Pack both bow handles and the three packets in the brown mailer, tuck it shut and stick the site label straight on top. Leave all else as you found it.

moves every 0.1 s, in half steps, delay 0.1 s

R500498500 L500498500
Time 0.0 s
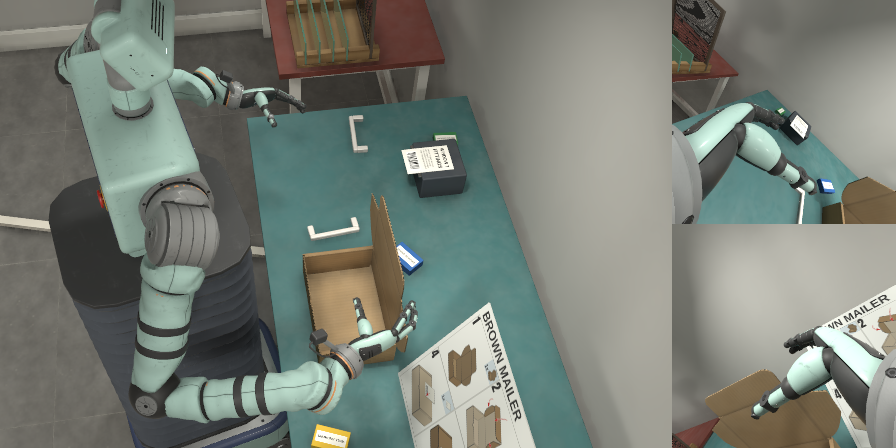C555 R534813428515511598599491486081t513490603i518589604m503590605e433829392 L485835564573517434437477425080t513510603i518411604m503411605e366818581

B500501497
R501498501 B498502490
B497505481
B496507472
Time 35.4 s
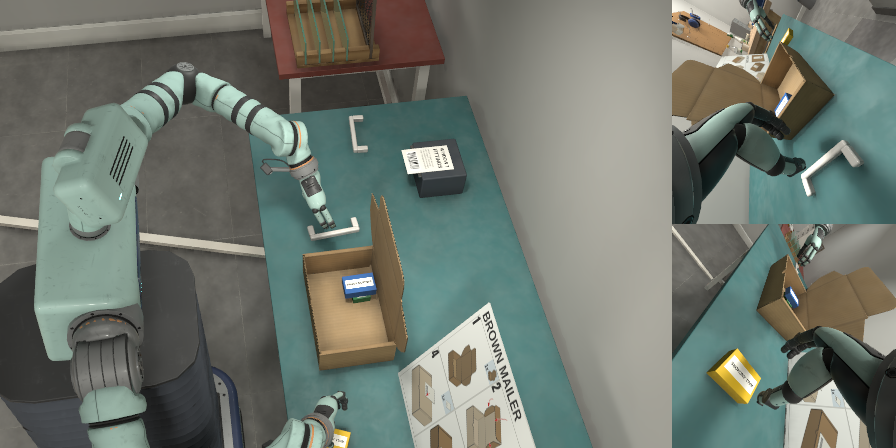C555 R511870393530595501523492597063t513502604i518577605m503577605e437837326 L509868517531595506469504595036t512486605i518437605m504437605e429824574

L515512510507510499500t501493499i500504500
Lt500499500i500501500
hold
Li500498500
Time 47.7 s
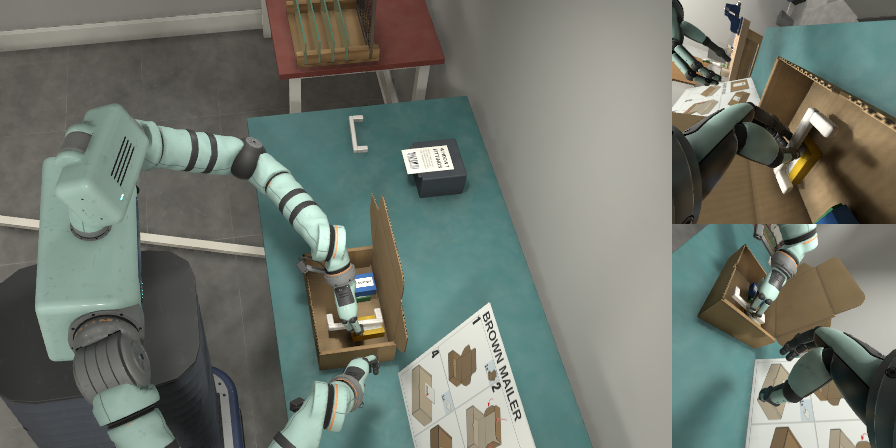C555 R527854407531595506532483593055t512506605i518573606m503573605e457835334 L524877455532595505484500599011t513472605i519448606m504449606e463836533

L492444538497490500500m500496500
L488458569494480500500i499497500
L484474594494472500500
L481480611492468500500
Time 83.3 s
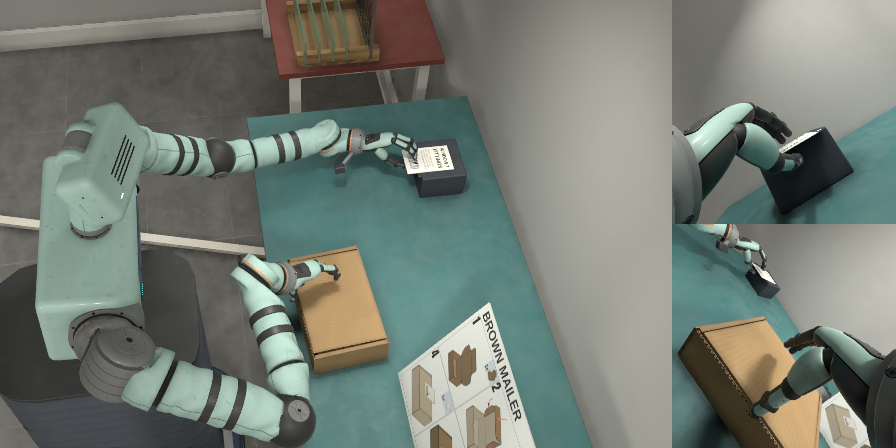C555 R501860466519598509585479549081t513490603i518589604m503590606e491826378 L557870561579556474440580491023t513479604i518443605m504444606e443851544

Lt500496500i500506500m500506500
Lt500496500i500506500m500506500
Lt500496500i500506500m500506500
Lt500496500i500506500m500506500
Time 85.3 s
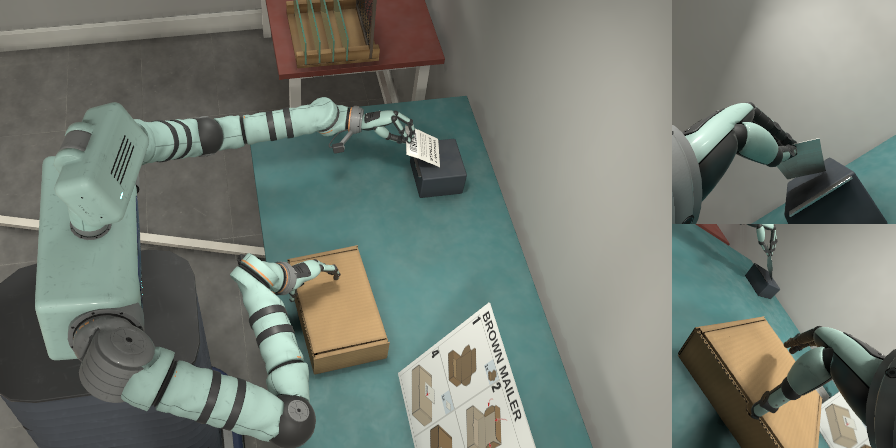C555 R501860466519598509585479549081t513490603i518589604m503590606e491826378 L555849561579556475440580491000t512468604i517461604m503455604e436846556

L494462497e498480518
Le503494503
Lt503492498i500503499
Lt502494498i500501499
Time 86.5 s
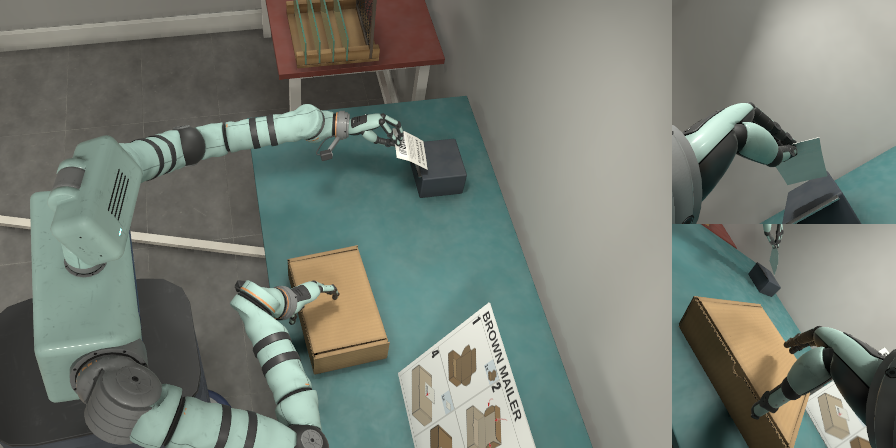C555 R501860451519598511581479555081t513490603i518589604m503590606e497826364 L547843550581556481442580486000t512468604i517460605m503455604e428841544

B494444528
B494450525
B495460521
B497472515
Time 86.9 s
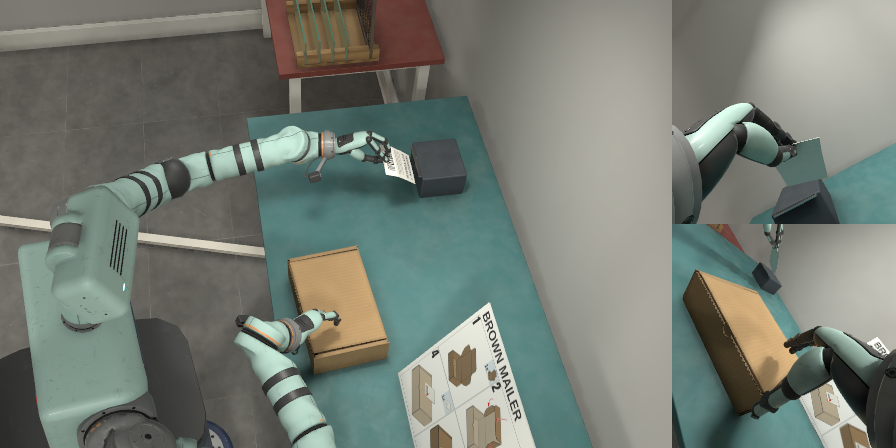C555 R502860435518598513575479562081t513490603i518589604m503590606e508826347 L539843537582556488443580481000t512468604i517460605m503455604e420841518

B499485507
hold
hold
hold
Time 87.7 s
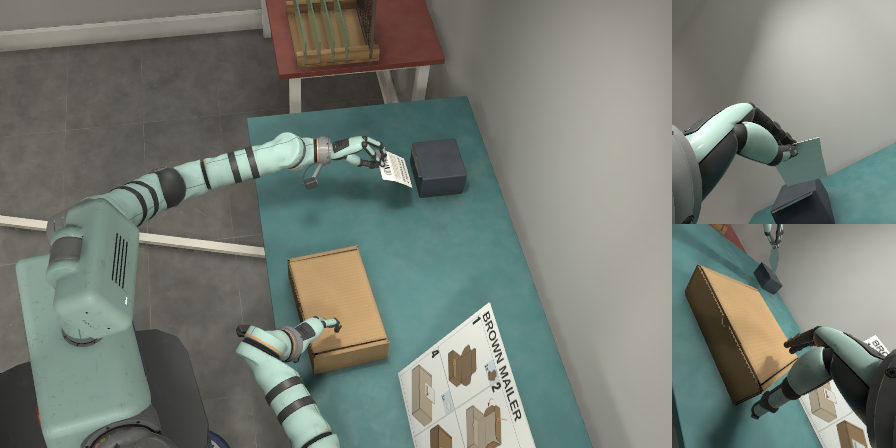C555 R503860433518598512574479563081t513490603i518589604m503590606e509826345 L538843536582556489443580480000t512468604i517460605m503455604e420841514

hold
R511494500499486496500 L488498476497500500500
R527492502497470491500 L478498447496498498500
R537490501495460489500 L469496420494498497500
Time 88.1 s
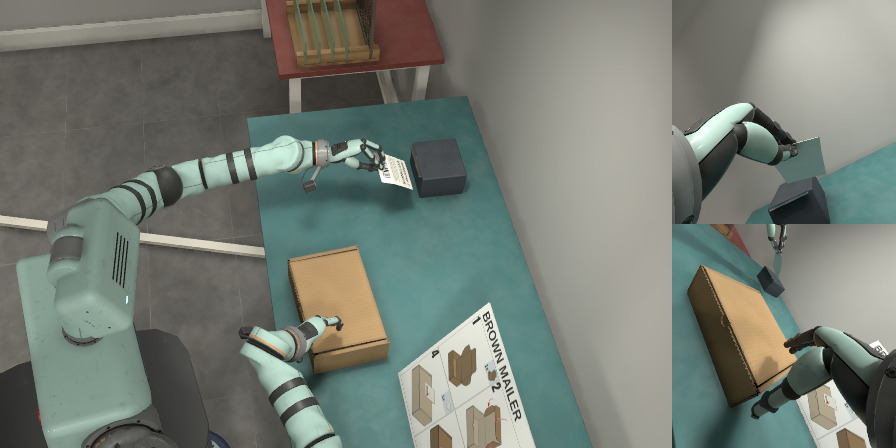C555 R505860434519597513569478569081t513490603i518589604m503590606e510824344 L536843533582556489443580479000t512468604i517460605m503455604e418841515

R541488500493454487500 L461498400489500497500t503493497m500503498e453454538
R542488501495452489500 L454502390487500498500t503491497i500503498e464460529
R544488503496452487500 L453506385487498498500i500504498e475480515
R544488503496452487500 L454506384487498498500t502490497i500506498m501504499e484502504
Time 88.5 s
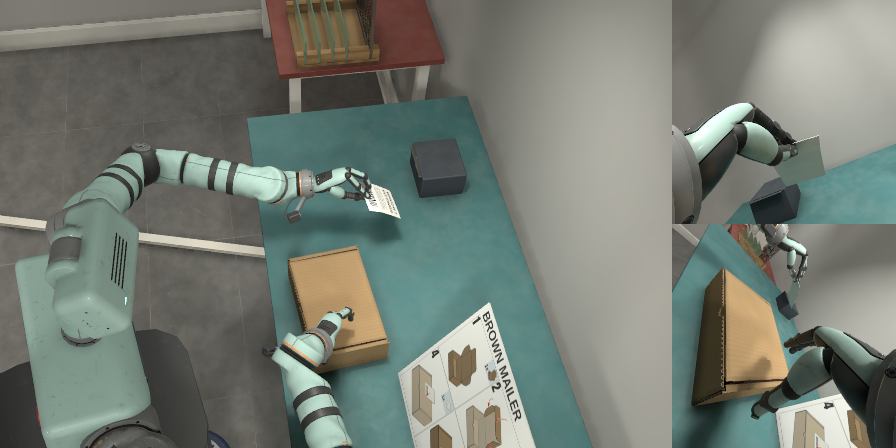C555 R514858435523596515539477589081t513490603i518589604m503590606e512815336 L528844511584553486446579471000t512467604i517460605m503456603e407832523

R544488503493454487500 L454504384487500498500i500505498
R544488503493454487500 L454504384487500498500
R541488503495452489500 L454502384489498497500
R537490501496456490500 L455502388489498497500
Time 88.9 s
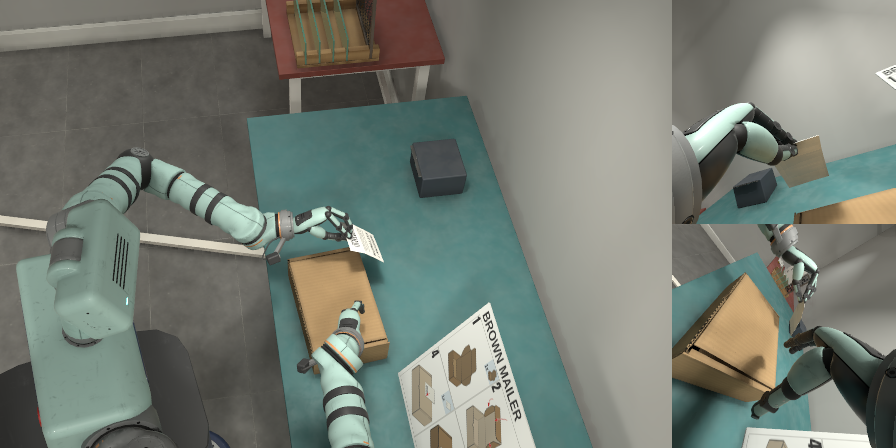C555 R525856436526594520498480598081t513490603i518589604m503590605e514799334 L516846483585550483448576462000t513468604i518460605m504456604e404838521

R532488502497466491500e502418537 L460502395489500497500
R520490501499482493500e499446528 L467502415492500497500
R507492499 L474500440494500497500
L484500466t502491497i499503499
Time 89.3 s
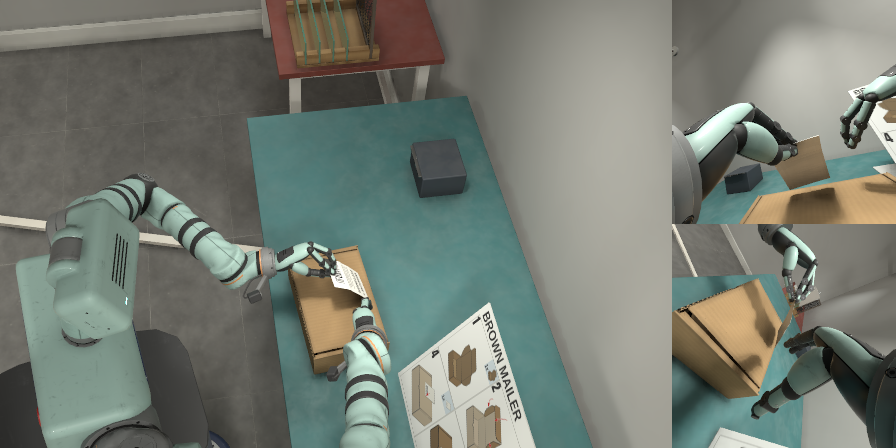C555 R530855437528593523481481596081t513490603i518589604m503590605e514788338 L510847466586547481449574456000t513468604i518460605m504456604e405847514

Lt502493498i499502500m500502499
hold
Li499503499
hold
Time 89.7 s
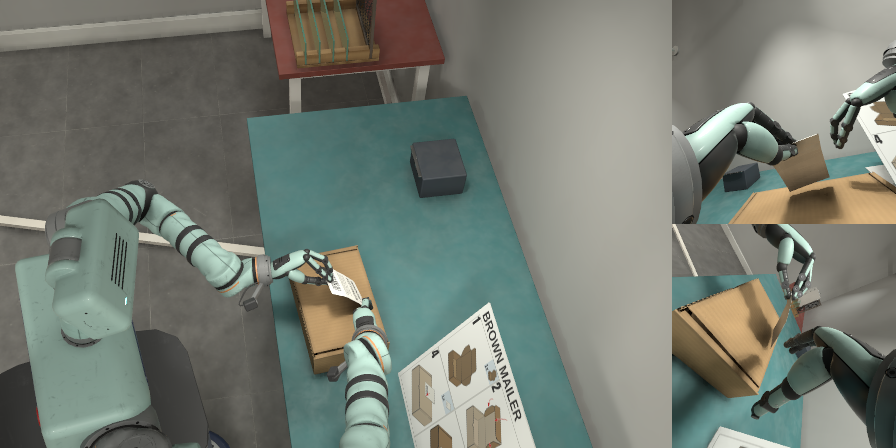C555 R530855437527593523481482596081t513490603i518589604m503590605e514787339 L509847463586547480450574456000t513467604i518459605m504457604e405849512

hold
R496498498
L499498499i500505498
R496498498
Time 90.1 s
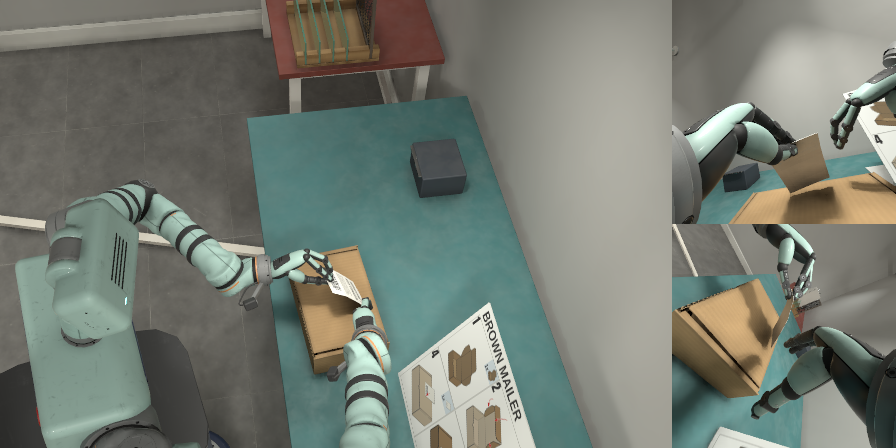C555 R530855437527593523481482596081t513490603i518589604m503590605e514787339 L509847463586547480450574456000t513467604i517458605m504457604e405849512

hold
hold
L507498502510508505500
L513502505520516506500
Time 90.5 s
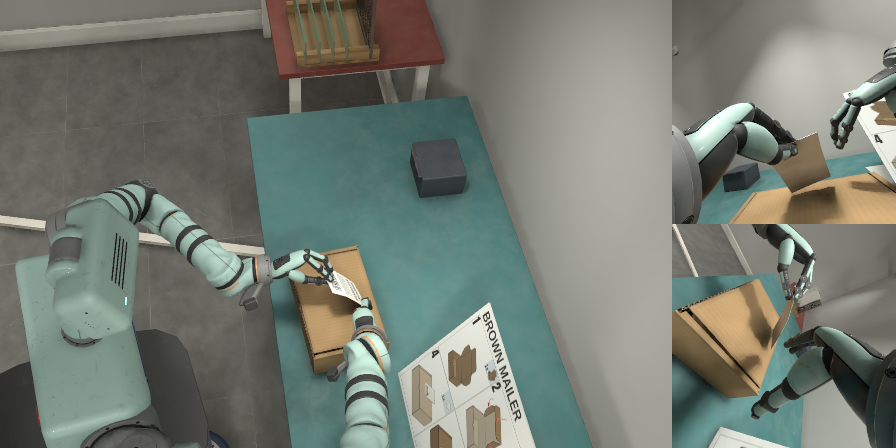C555 R530855437527593523481482596081t513490603i518589604m503590605e514787339 L509847463586547480449574457000t513467604i518458605m504457604e405849512

L504510502518516505500
R497498503 L493518498511512503500
R495498521501500501500 L482524495507506502500
R493500545 L478528494
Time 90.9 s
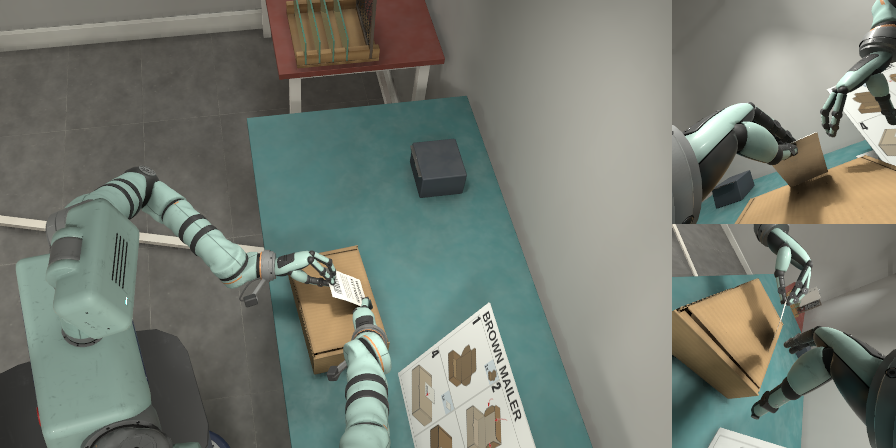C555 R530855439527593523481481596081t513490603i518589604m503590605e514788340 L509852463582553477442577472000t513467604i518458605m504457604e404844516

R491502575503498503500 L479530495
R490502594506498503500 L482534495
R491504602506500503500 L485534495e479526484
R491504599506500503500 L487530495
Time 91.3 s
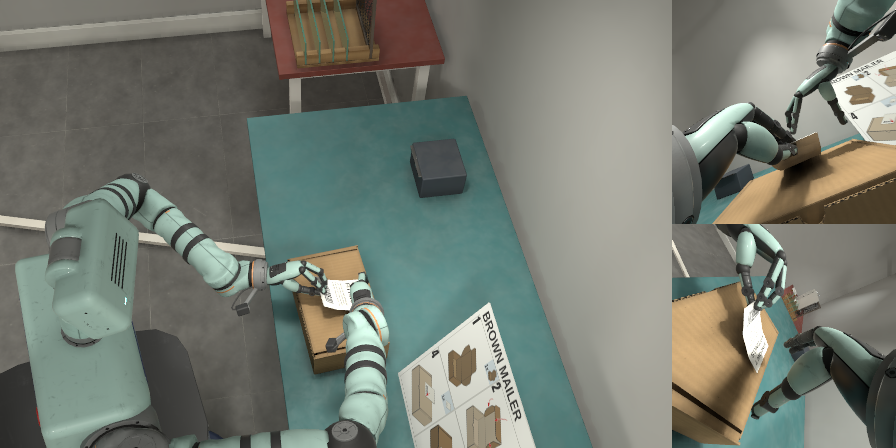C555 R528856455524594526481479596081t513490603i518589604m503590605e514791353 L505859462582553477442577472000t513467604i518458605m504457604e401847515

R492502582 L492518497
R494500558504500502500
R496498528
R497496506
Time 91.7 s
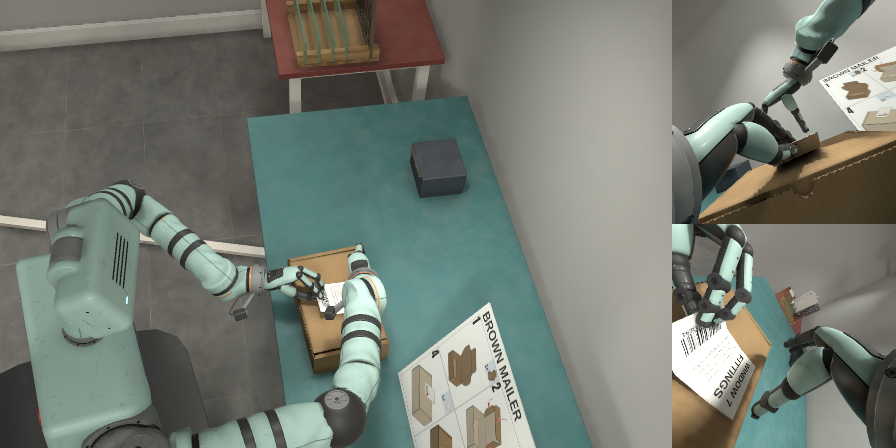C555 R527858472522594528481476595081t513490603i518589604m503590605e511799368 L504863462582553477442577472000t513467604i518458605m504456604e398850512

hold
hold
hold
hold
R500496497
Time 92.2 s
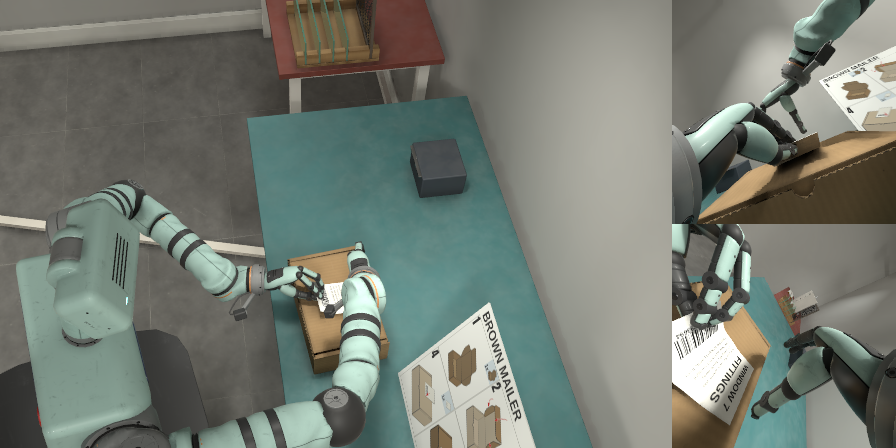C555 R527857472522593528481476595081t513490603i518589604m503590605e511799369 L504863462582553477442577472000t513467604i518458605m504456604e398850512

hold
hold
hold
R486506508
R475516518501500501500e491506525
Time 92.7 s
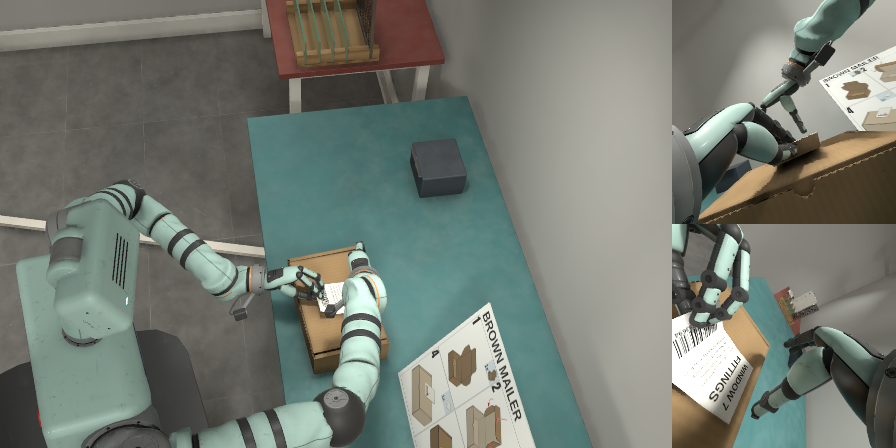C555 R527858472522593528481476595081t513490603i518589604m503590605e511800370 L504863462582553477442577472000t513467604i518458605m504456604e398850512

R471520522e488508528
R472520520501500501500e489512527
R478520512e492516518
R487518504e494516511
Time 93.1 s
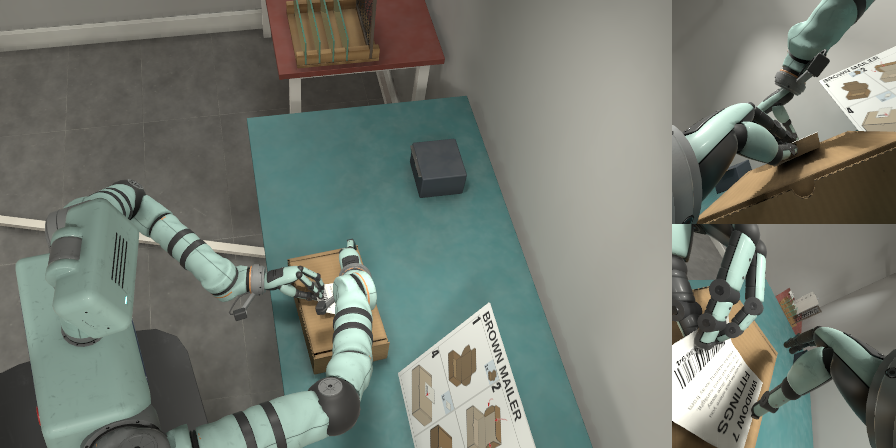C555 R522863477521593529481475595081t513490603i518589604m503590605e508802376 L504863462582553477442577472000t513467604i518458605m504456604e398850512

R492512500e496510507 L500500497
R487510495e498506504 L500506497t501495498
R483510494501500501500 L501508499
R482506492t505500501 L501508499
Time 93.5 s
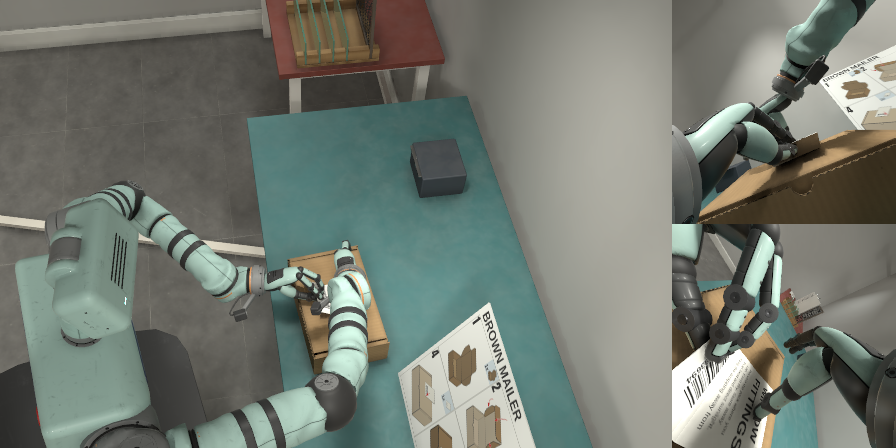C555 R520865478521593529481475595081t508489603i518589604m503590605e508802377 L504864462582553477443577472000t513467604i518458605m504456604e398850512

R478502491t507500501e503506492 L501504499
R478502491503500503500t509500501
R486500494t509501501 Lt500493498i499506498
Rt509501501 Lt500494498
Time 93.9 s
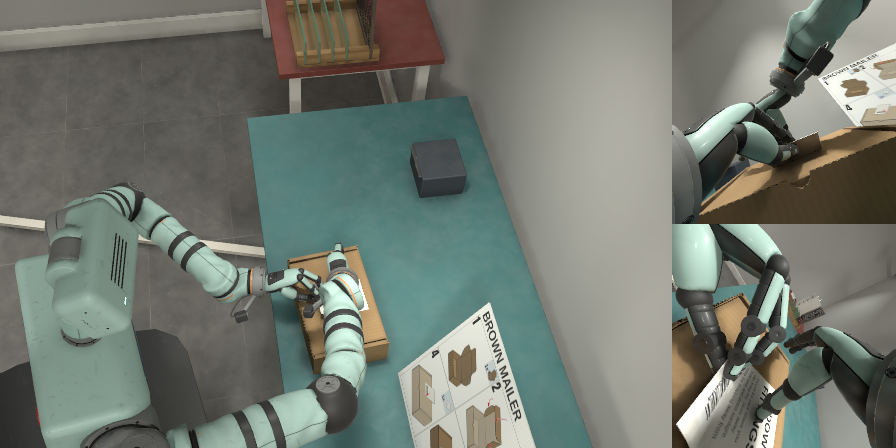C555 R516866477520593529481474595081t509489603i518589604m503590605e509802375 L504865462582553477442577472000t513467604i518459605m504457604e398851511

Rt509501501 Li499505498
Rt509501501 Li500506498
Rt509502501 Lt501495499i500504499
R497504497t510502501 L499498499t500498500i500501500m500501500
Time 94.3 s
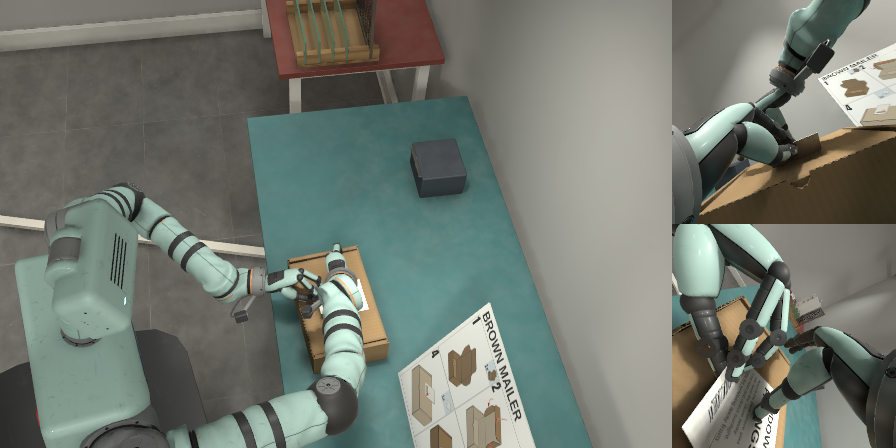C555 R516866477520594529481475595081t511489603i518589604m503590605e509802375 L504865462582553477442577472000t513468604i518459605m504457604e398851511

Lt500500499i500499500m500499500
L497496497t500501500i500498501m500498500
Rt510502501 Lt500502500i500498501m500497500
L496494498t500502500i499497500m500497500
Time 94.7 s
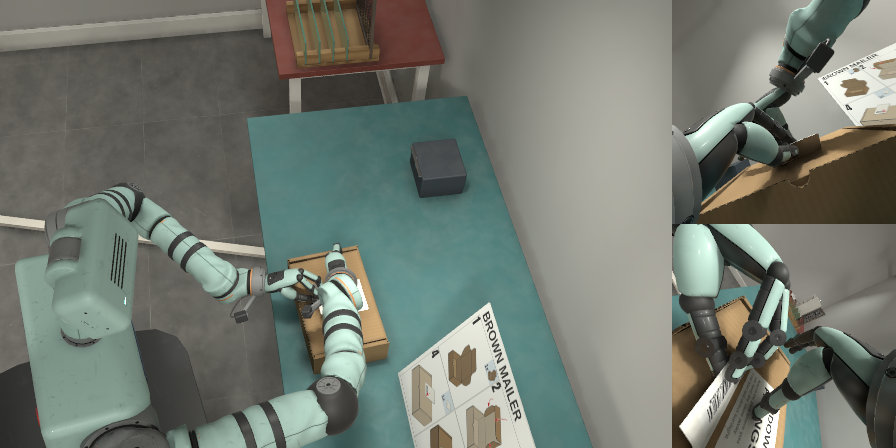C555 R516866477520594529481475595081t511489603i518589604m503590605e509801375 L504865462582553477442577472000t513469604i518458605m504456604e398851511

Rt510503501 L494494497t500506500i499491501m500494501
Rt510503501 L494496497t500507500i500488501m500494501
L494496497t501507500i500489501m500495501
Lt501506500i501490500m500497501
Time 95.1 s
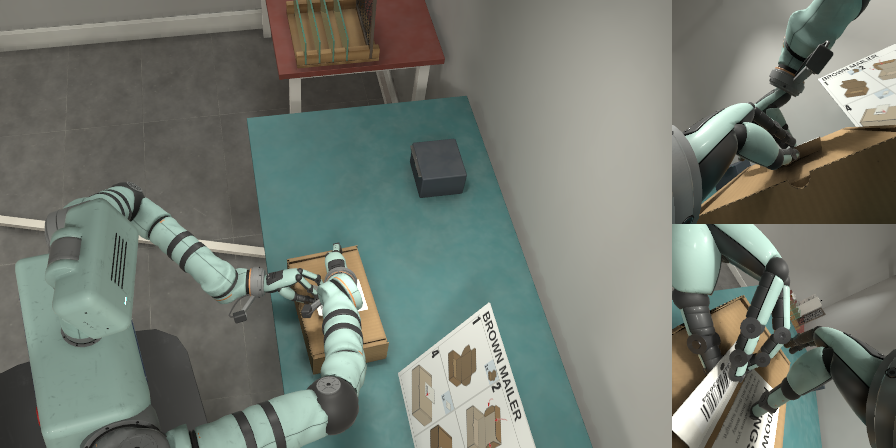C555 R516866477520594529481475595081t514488603i518589604m503590605e509801375 L503865462582553477442577472010t512474604i517454607m504451605e397851511

Rt507504501 L494494497
Lt502502500m500499500
Rt505504501 L494494497i500500498
L494494497t503500500
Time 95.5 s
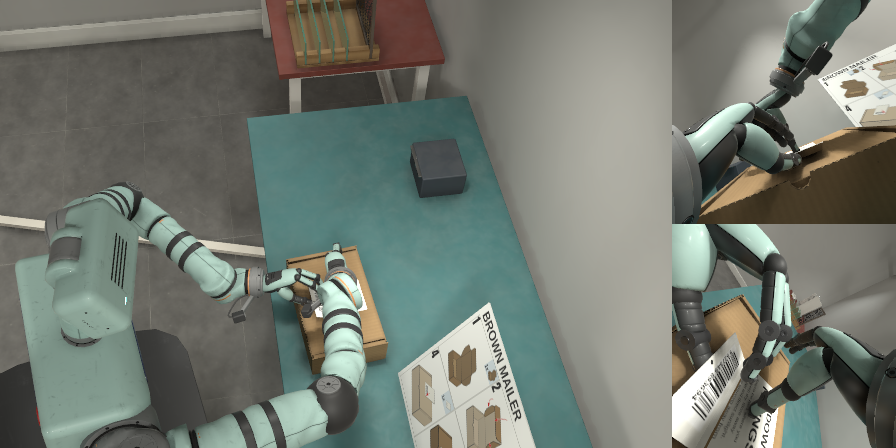C555 R515865477520594528481475595081t516488603i518589604m503590605e509801375 L503865462582553477443577472021t511480604i518445607m504448605e397851512

L492494497t503499500
Lt503498500
Rt503505502 L494494497
L494494497t503498499
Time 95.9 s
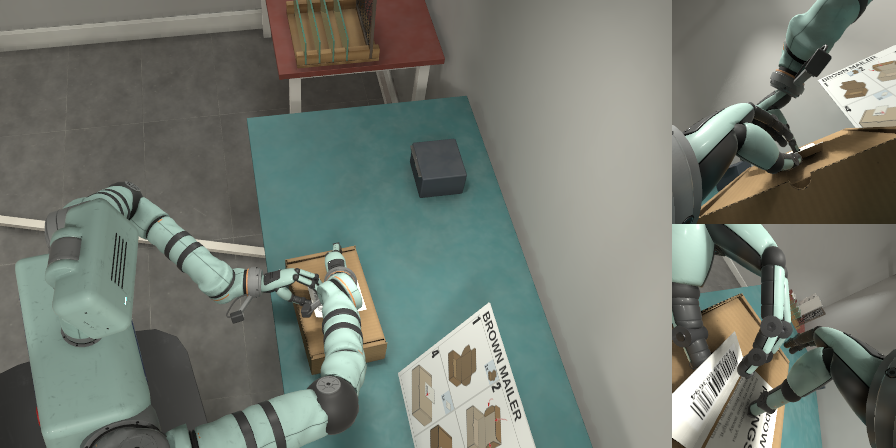C555 R515865477520594528482475595081t517488603i518589604m503590605e509801375 L502864462582553477443577472019t512479604i518447605m504447605e396851512

Rt501505502 L494494497
Rt500505502 L492494497t503498499
hold
Rt499505502 Lt503498500
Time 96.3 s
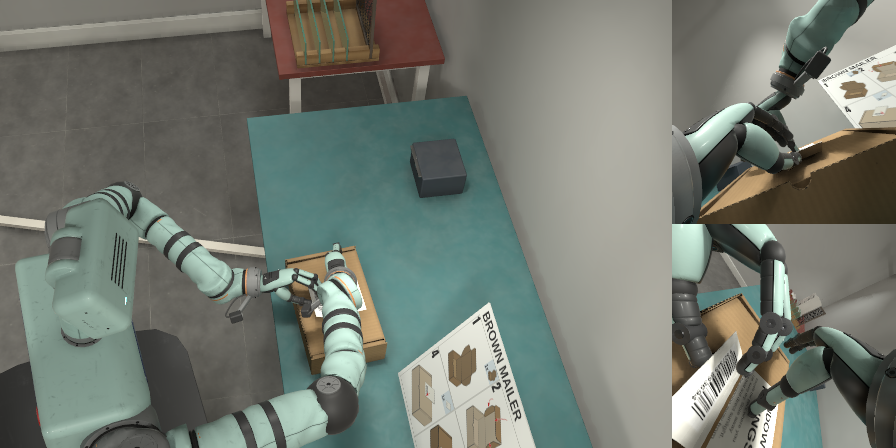C555 R515866477520594528482475595081t516489603i518589604m503590605e509801375 L502864461582553477443577472018t512478604i518447605m504447605e396851512

Rt498505502 Lt500499500
Lt499498501
Rt498505502 Lt498498501
hold
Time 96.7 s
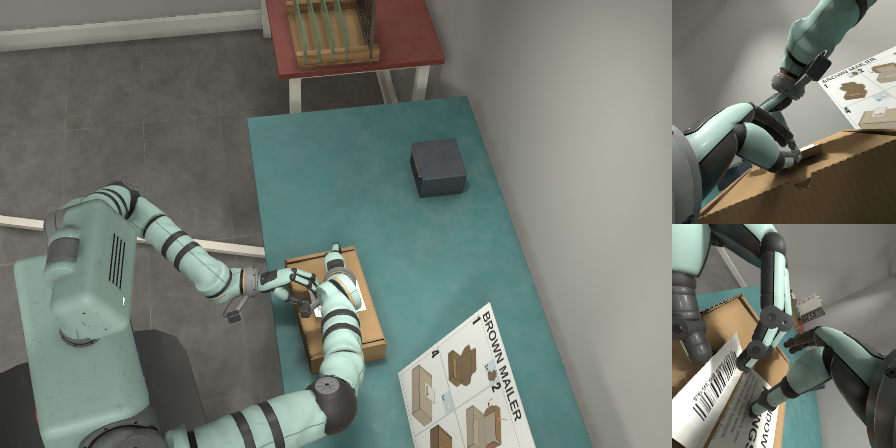C555 R515865476520594528482475595081t515489603i518589604m503590605e509801375 L501864461582553477443577472017t514476604i518447605m504447605e395850512

Rt497505502
hold
L501498499
Rt497505502
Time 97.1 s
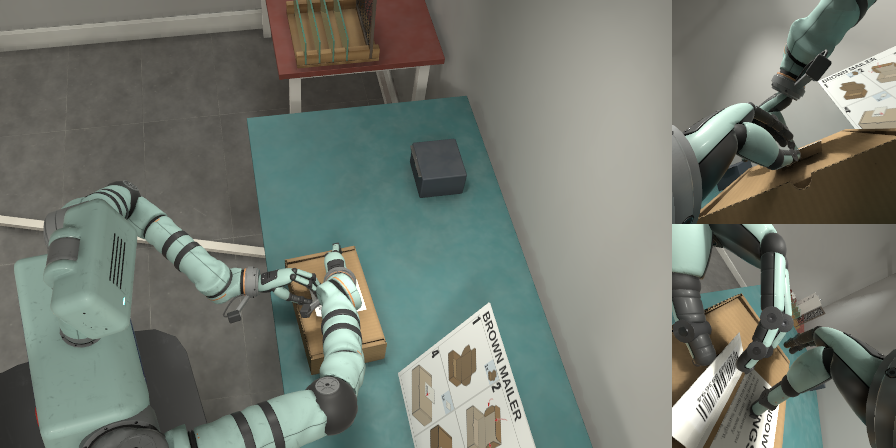C555 R515866477520594528482475595081t514489603i518589604m503590605e509802375 L501864461582553477442577472015t513475605i518447605m504447605e395850512

hold
Rt497505502
Rt497505501
L493494498t500505500i500495500m500495500
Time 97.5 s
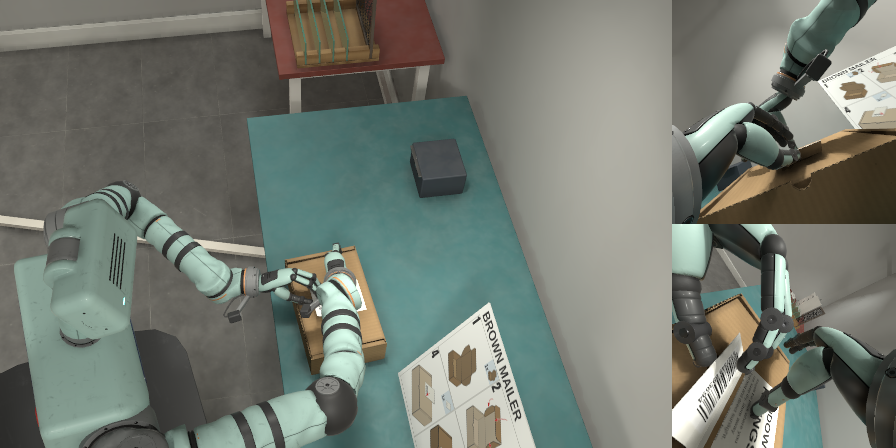C555 R515866477520594528482475595081t514489603i518589604m503590605e509802375 L501864461582553477443577472015t513475605i518447605m504447605e395850512

Rt497505501 L475482496501500501500t500510500i500490500m500489500
R493504496 L464476509507502504500t500515500i500485500m500484500
R482504492 L469476537512504507500t500514500i500487500m500486500
R475504491t499504501 L475476567519506512500
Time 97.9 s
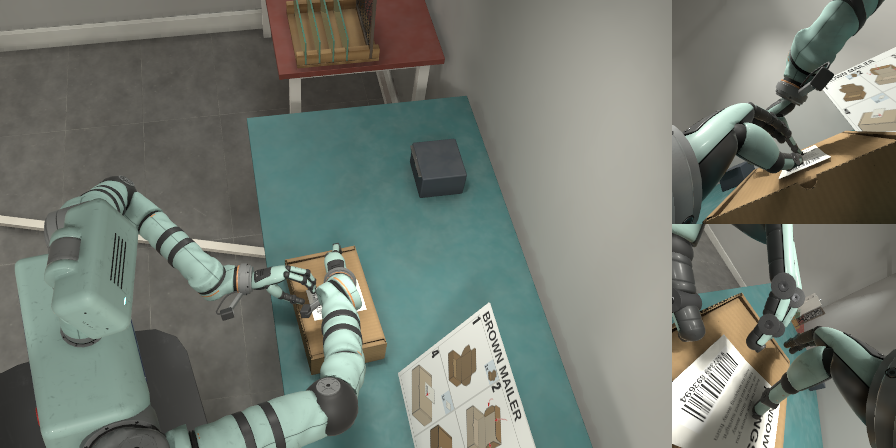C555 R514866476520594529482475595081t509491603i518589604m503590605e509803374 L496860464580556478440576476037t513485605i518435605m504435605e391843518

R469502491504498502500t503503501 L476474591528510518500
R466500490t506501501 L474470604532510519500
R466500490503500503500t508500501 L473468602532510519500
R468500489t509499501 L476472591528510518500
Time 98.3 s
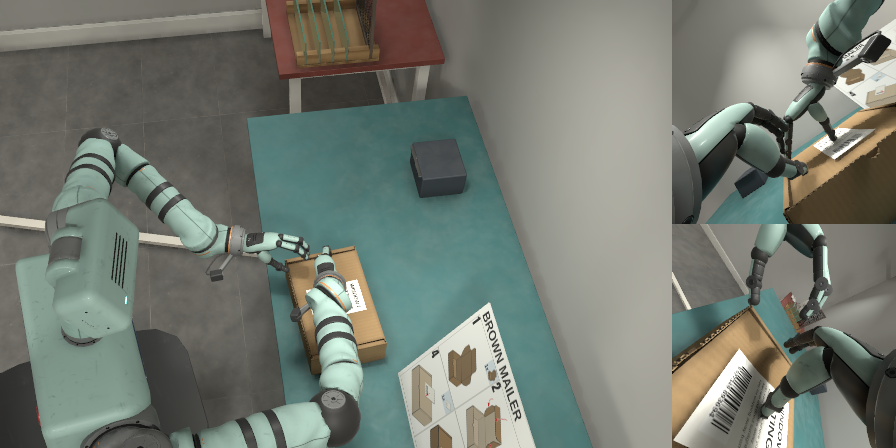C555 R508866475519594530481474595081t505494603i518589604m503590605e510808370 L490855485571569486430571496050t513492605i518430605m504429605e384812530

R469502488503500503500t509498500 L482480572522506515500
R471502489t509497500 L489486546515504510500
R469502491t509497500 L495492521
R471494492503500503500t509497500
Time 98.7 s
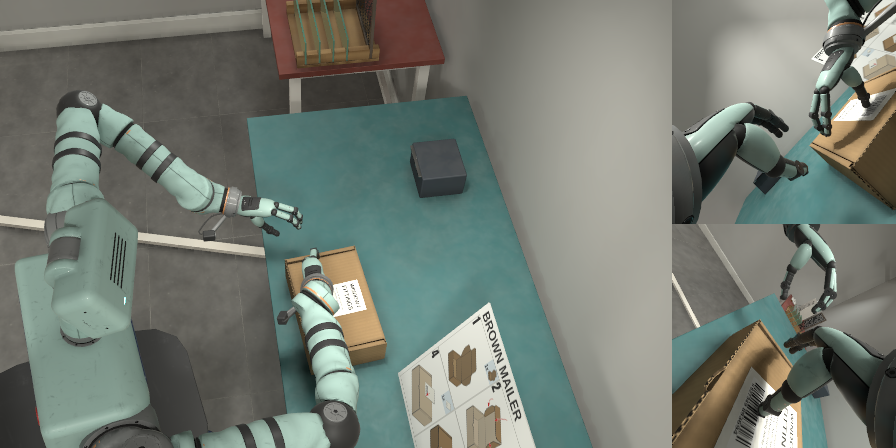C555 R502866473519594530481473595081t508492603i518589604m503590605e510812368 L486852499563577493423563509050t513492605i518430605m504429605e381798530

R478474491t509498500
R488452487t506498500
R497444470501504501500t499499500
R503448448501512501500t496500500
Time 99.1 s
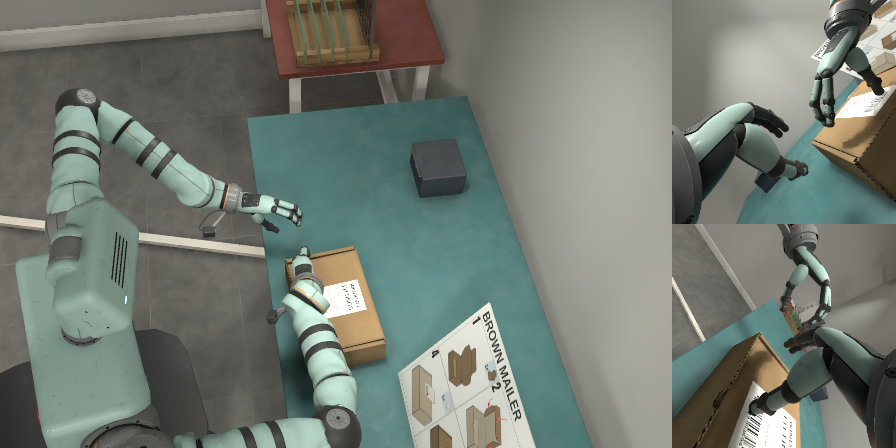C555 R498861472518593531482472594081t517490603i518589604m503590605e511810366 L486852499563577493423563509050t513492605i518430605m504429605e381798530

R512456420501518504500
R520460399500520506500
R522462389498522504500
R522462386498524504500e501472395
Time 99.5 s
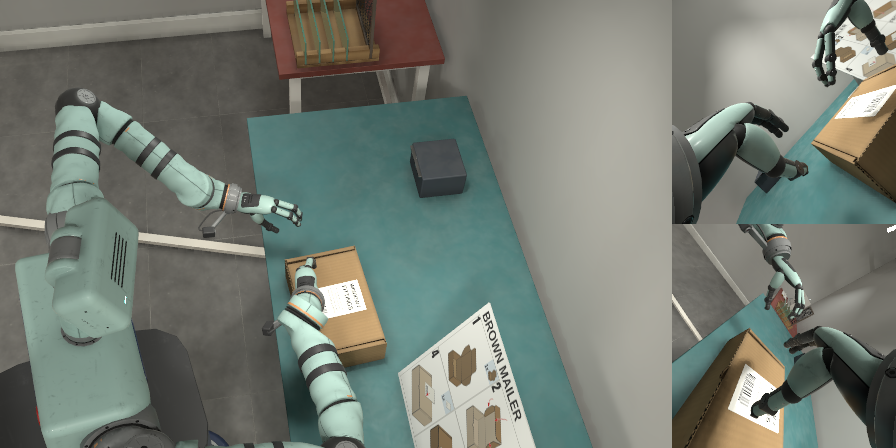C555 R501851456519594529494471596081t513490603i518589604m503590605e514808350 L486852499563577493423563509050t513492605i518430605m504429605e381798530

R521464390498524504500e493466399
R517468404498520504500
R514474424498516504500
R510482449500510503500
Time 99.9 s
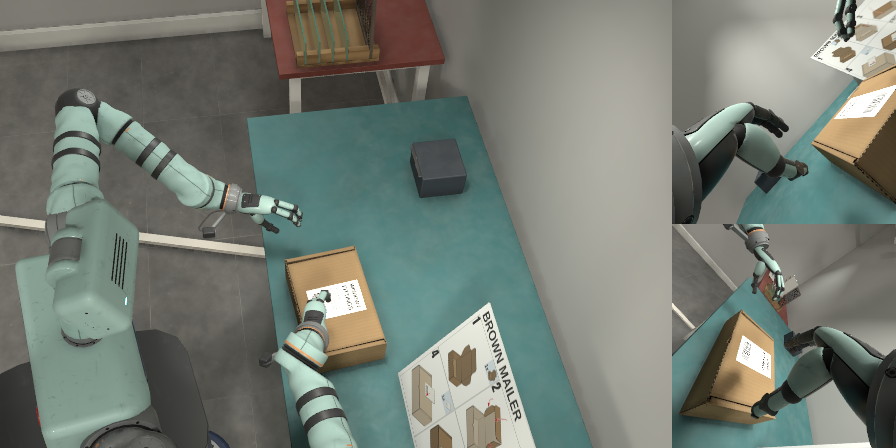C555 R506843431521594526512471595081t513490603i518589604m503590605e512800324 L486852499563577493423563509050t513492605i518430605m504429605e381798530

R505492476499504501500
hold
hold
hold
